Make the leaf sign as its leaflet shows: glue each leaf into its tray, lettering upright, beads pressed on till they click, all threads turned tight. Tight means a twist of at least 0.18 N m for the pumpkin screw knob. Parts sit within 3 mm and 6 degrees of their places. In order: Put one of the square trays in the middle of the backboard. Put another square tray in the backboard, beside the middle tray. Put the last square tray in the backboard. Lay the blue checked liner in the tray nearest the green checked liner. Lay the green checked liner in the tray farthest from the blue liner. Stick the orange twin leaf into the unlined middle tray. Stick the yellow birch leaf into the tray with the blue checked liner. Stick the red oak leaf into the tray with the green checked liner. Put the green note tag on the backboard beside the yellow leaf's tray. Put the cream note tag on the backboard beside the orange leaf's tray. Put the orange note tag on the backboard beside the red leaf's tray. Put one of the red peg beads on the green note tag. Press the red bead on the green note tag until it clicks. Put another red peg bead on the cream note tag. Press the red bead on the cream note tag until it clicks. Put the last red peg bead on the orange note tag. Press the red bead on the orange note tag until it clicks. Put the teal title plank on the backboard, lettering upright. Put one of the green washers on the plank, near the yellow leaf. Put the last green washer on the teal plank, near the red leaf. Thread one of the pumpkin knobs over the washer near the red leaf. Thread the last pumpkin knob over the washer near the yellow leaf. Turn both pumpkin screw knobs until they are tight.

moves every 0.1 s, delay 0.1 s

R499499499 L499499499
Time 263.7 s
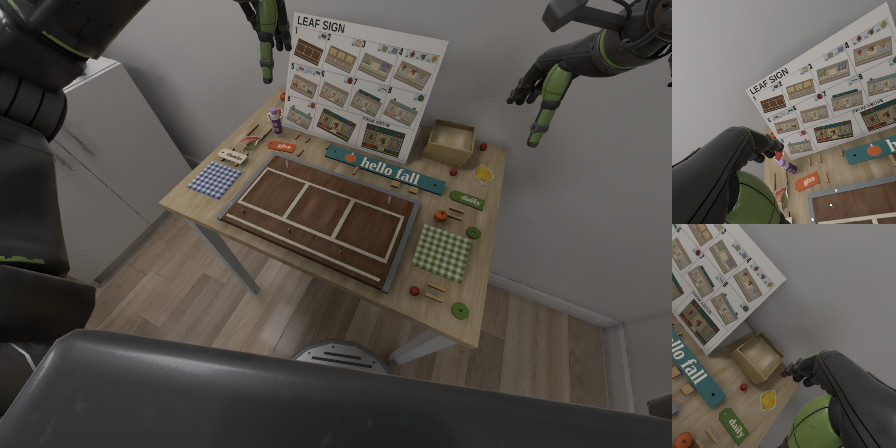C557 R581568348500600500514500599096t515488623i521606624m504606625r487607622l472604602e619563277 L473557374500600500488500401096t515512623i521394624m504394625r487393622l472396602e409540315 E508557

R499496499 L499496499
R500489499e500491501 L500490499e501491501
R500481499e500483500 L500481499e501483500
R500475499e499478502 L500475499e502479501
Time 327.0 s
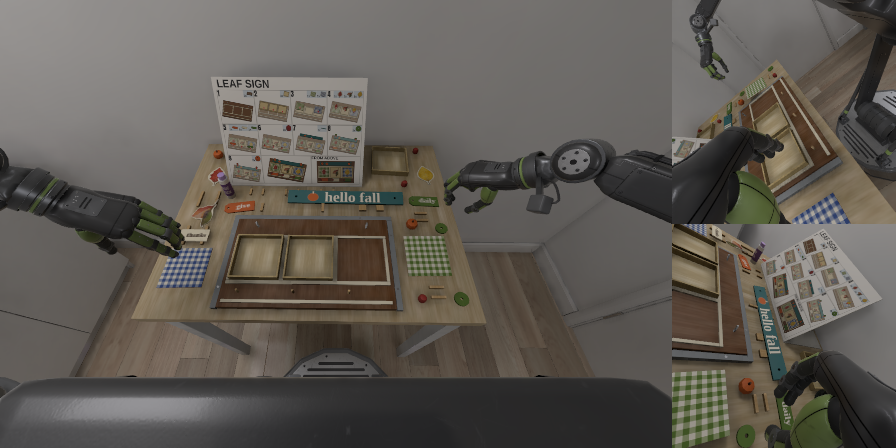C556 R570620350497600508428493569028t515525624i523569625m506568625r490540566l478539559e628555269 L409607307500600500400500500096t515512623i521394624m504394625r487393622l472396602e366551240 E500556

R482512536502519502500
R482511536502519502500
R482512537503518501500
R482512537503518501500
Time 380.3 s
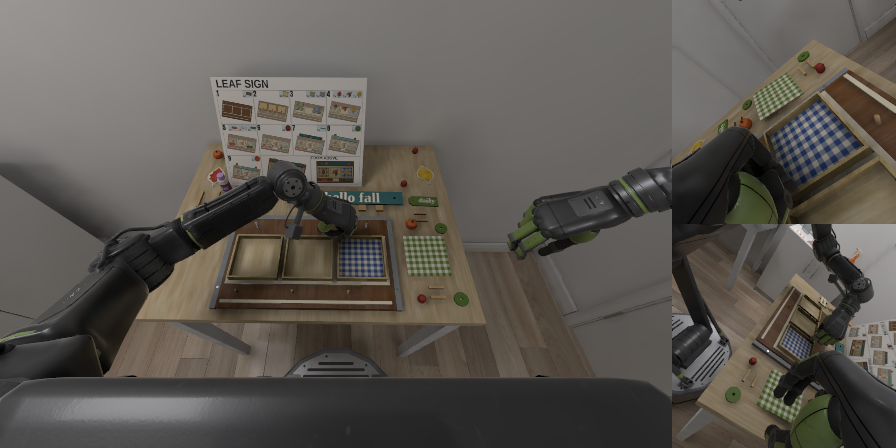C556 R591606307501600500400501503028t515525624i524568625m507568625r490540566l479539560e634553238 L501642334500600500400500500000t521456581i518452624m506456574r490460566l478461560e416599295 E500556

L498476499e497488507
L498479499
L499486499
L499493499
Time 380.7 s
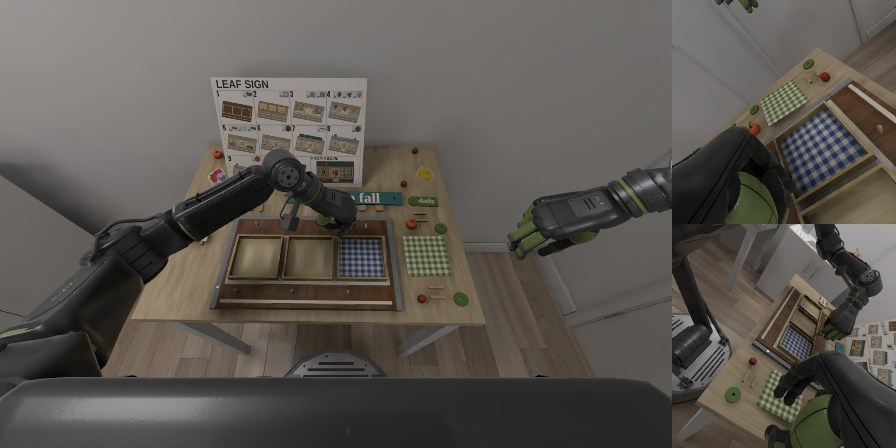C556 R591606306501600500400501503028t515525624i524568625m507568625r490540566l479539560e634553238 L501633334500600500400500500000t521456581i518452624m506456574r490460566l478461560e414595297 E500556

hold
hold
hold
Rt500493502i501510501m500504501r500500501
Rt499473501i500530498m500520500r499502515l501499504
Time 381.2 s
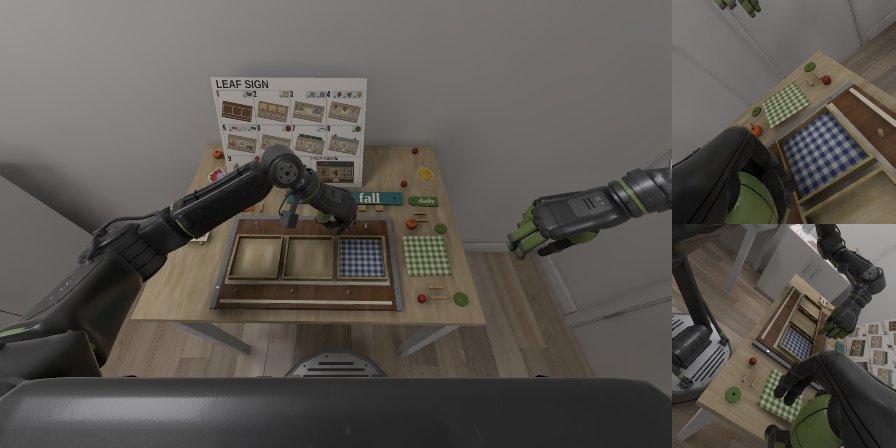C556 R591606306501600500400501503032t515523625i524571626m507569626r490540566l479539560e634553238 L501632334500600500400500500000t521456581i518452624m506456574r490460566l478461560e414595297 E500556

Rt499456494i499547490m499538495r497525542l499506529
Rt500454485i497543485m498549486r496565544l494539545
Rt499466483i497531484m497541483r498580522l490579522
Rt500482487r501558498l491574495
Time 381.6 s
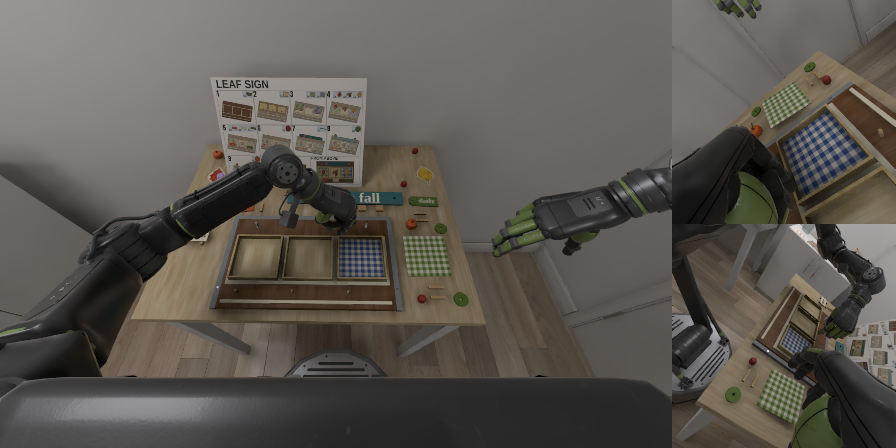C556 R591606306501600500400501503096t514471614i522623612m505621614r486600616l472580606e634553238 L501632334500600500400500500000t521456581i518452624m506456574r490460566l478461560e414595297 E500556

Rt501492493m499509494l495543479
Rr501512493l500513488
R498500500t501503503i500493506m500494506r500498504l504495505 L498498499
R493506503501499500500t500512509i500487510m500488510r500491508 L490496497
